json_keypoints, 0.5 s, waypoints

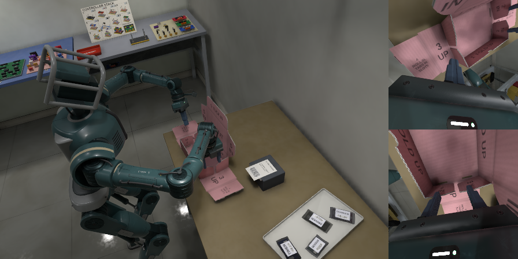R 492 -141 84, 2 0 -100, 99 11 2, 62. L 455 144 112, 4 -49 -87, -49 -77 41, 0. Base. Camera 274 -1013 1113, 14 73 -67, 95 -29 -12
{"right": {"points": [489.9, -141.7, 204.3, 450.9, -145.9, 83.7, 532.8, -137.0, 85.0]}, "left": {"points": [450.6, 202.6, 216.5, 450.1, 136.0, 116.2, 459.8, 151.4, 107.9]}, "base": [0.0, 0.0, 0.000]}

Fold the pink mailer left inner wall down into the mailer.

{"right": {"points": [491.7, -142.2, 194.6, 451.3, -146.6, 74.3, 533.6, -137.6, 74.8]}, "left": {"points": [453.3, 297.2, 192.3, 456.0, 228.2, 93.6, 458.5, 245.4, 83.7]}}
